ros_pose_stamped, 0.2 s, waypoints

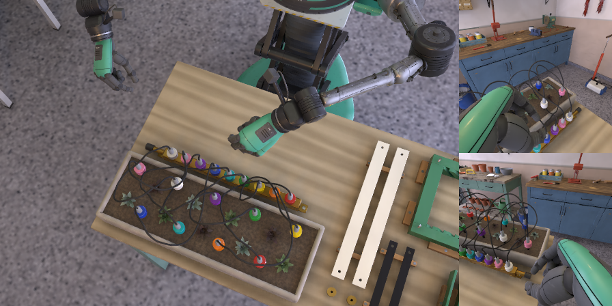R 560 -315 230, 0 57 -82, 100 1 0, 5, tips 15 32 125, 15 61 126, 7 44 75, -10 40 66, -21 39 59. L 609 21 283, -15 -55 -82, -94 34 -6, 5, tips 15 -32 124, 16 -61 125, 6 -44 74, -10 -40 66, -21 -39 59. Base. Camera 1035 269 1413, -31 -20 -93, -40 92 -7
right_pose: {position: {x: 0.5601, y: -0.3145, z: 0.2295}, orientation: {x: -0.673, y: -0.677, z: -0.209, w: 0.211}}
right_gripper: {position: 0.0050}
right_thumb: {thumb_x: 0.0153, thumb_y: 0.0325, thumb_z: 0.1245}
right_index: {index_x: 0.0155, index_y: 0.0613, index_z: 0.1258}
right_middle: {middle_x: 0.0066, middle_y: 0.0437, middle_z: 0.0746}
right_ring: {ring_x: -0.0098, ring_y: 0.0402, ring_z: 0.0657}
right_little: {little_x: -0.0213, little_y: 0.0392, little_z: 0.0592}
left_pose: {position: {x: 0.6091, y: 0.0209, z: 0.2832}, orientation: {x: 0.541, y: -0.787, z: 0.191, w: 0.226}}
left_gripper: {position: 0.0055}
left_thumb: {thumb_x: 0.0149, thumb_y: -0.0320, thumb_z: 0.1241}
left_index: {index_x: 0.0157, index_y: -0.0611, index_z: 0.1253}
left_middle: {middle_x: 0.0058, middle_y: -0.0438, middle_z: 0.0745}
left_ring: {ring_x: -0.0097, ring_y: -0.0400, ring_z: 0.0657}
left_little: {little_x: -0.0214, little_y: -0.0392, little_z: 0.0591}
base: {forward: 0.0000, left: 0.0000, turn_left: 0.000}

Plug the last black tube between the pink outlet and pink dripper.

finished: true
